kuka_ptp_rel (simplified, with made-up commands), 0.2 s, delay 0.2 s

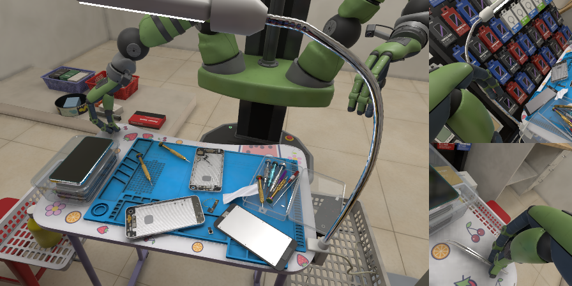R joints -52 72 -86 119 63 27 6, 565 -372 21, -3 6 -100, 42 -91 -7, 0, tips 15 32 146, 24 48 144, 7 46 144. L joints 35 1 27 134 120 20 -163, 575 244 208, 45 -12 -88, -76 45 -46, 105, tips 15 19 143, 23 -101 144, 6 -101 144. Torso joints 281. Camera 1110 80 477, -76 -20 -61, -28 96 3

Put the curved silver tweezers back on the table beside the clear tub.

R: GRIP(0.0)
